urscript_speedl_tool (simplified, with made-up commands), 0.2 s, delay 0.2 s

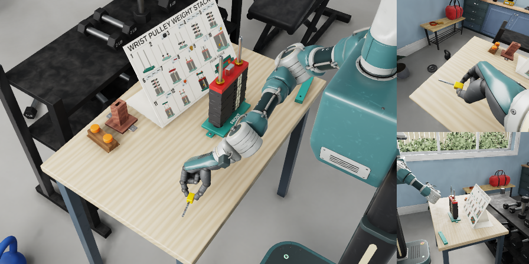R -18 1028 688, -18 89 -42, -92 -1 38, 4, tips 15 32 124, 16 59 125, 6 44 64, -10 42 56, -22 41 51. Base. Camera 1108, 0 75 67, 100 0 0

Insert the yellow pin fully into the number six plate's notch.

speedl(in_tool([-0.031, 0.046, -0.072, -0.16, 0.01, 0.32]), a=5)
rq_move(255)
set_thumb([0.000, 0.000, 0.000])
set_index([0.000, 0.000, 0.000])
set_middle([0.000, 0.000, 0.000])
set_ring([0.000, 0.000, 0.000])
set_little([0.000, 0.000, 0.000])
set_base([0.000, 0.000, 0.00])
